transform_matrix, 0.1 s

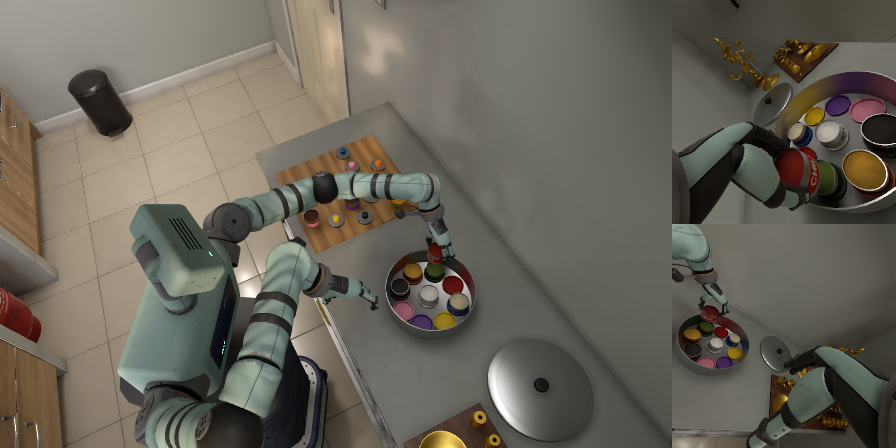R 404 21 367, 0 -1 -100, 100 0 0, 81, tips 13 -10 103, 18 89 104, 3 90 105. L 618 294 124, -1 0 -100, -62 79 0, 46, tips 13 -9 105, 18 -67 105, 3 -67 105. Base. Camera 489 -365 1232, -12 55 -82, 99 8 -9
right matrix: -0.002 1.000 -0.002 0.404 1.000 0.002 -0.005 0.021 -0.005 -0.002 -1.000 0.367; gripper: 0.081; thumb: 0.013 -0.010 0.103; index: 0.018 0.089 0.104; middle: 0.003 0.090 0.105
left matrix: -0.788 -0.615 -0.010 0.618 -0.615 0.788 -0.004 0.294 0.011 0.003 -1.000 0.124; gripper: 0.046; thumb: 0.013 -0.009 0.105; index: 0.018 -0.067 0.105; middle: 0.003 -0.067 0.105
base: 0.000 0.000 0.000

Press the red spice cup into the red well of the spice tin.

right matrix: -0.002 1.000 -0.002 0.404 1.000 0.002 -0.004 0.021 -0.004 -0.002 -1.000 0.367
left matrix: -0.799 -0.601 -0.005 0.653 -0.601 0.799 0.001 0.260 0.004 0.004 -1.000 0.124; gripper: 0.031; thumb: 0.014 -0.024 0.103; index: 0.018 -0.058 0.104; middle: 0.003 -0.061 0.104
